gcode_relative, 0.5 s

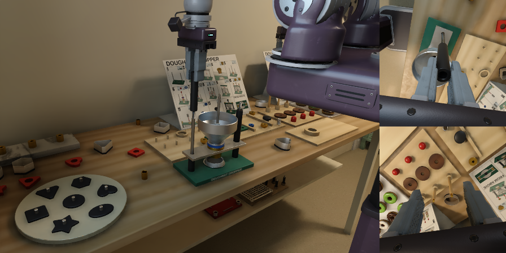R 406 -475 292, 0 0 -100, 64 77 0, 59. L 346 170 309, 0 0 -100, 100 -7 0, 20. Base. Camera -169 740 480, 63 -68 -38, -72 -69 3

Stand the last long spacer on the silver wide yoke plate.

T2 G91 G1 X0.7 Y-0.2 Z-12.0 A0.0 B0.0 C0.0 S14.1
